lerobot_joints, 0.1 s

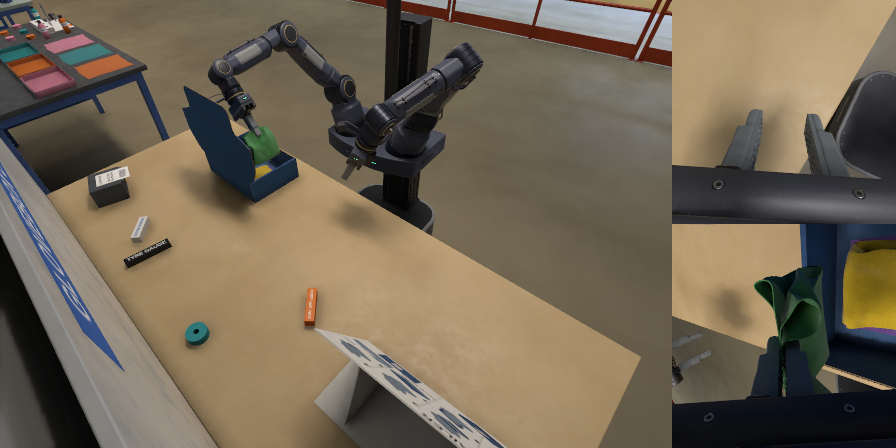R joints 0 35 3 59 18 82 5, 582 -130 1009, 6 64 -77, -7 -77 -64, 3. L joints 34 22 42 91 -11 62 -62, 500 197 939, 17 -43 -88, -93 -37 0, 36. Torso joints 388. Base. Camera 1244 842 1675, -51 -50 -70, -65 76 -6
{"right_j1.pos": -0.4, "right_j2.pos": 35.4, "right_j3.pos": 2.7, "right_j4.pos": 58.8, "right_j5.pos": 18.1, "right_j6.pos": 81.7, "right_j7.pos": 5.0, "right_grip.pos": 3, "left_j1.pos": 34.2, "left_j2.pos": 22.4, "left_j3.pos": 41.9, "left_j4.pos": 91.1, "left_j5.pos": -10.8, "left_j6.pos": 61.7, "left_j7.pos": -61.7, "left_grip.pos": 32, "t1.pos": 387.8, "forward.pos": 0.0, "left.pos": 0.0, "turn_left.pos": 0.0}

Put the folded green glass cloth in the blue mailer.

{"right_j1.pos": -0.6, "right_j2.pos": 36.4, "right_j3.pos": 2.8, "right_j4.pos": 59.7, "right_j5.pos": 18.1, "right_j6.pos": 79.8, "right_j7.pos": 4.6, "right_grip.pos": 0, "left_j1.pos": 34.2, "left_j2.pos": 22.4, "left_j3.pos": 41.9, "left_j4.pos": 91.1, "left_j5.pos": -10.8, "left_j6.pos": 61.7, "left_j7.pos": -61.7, "left_grip.pos": 32, "t1.pos": 387.8, "forward.pos": 0.0, "left.pos": -0.2, "turn_left.pos": 0.0}
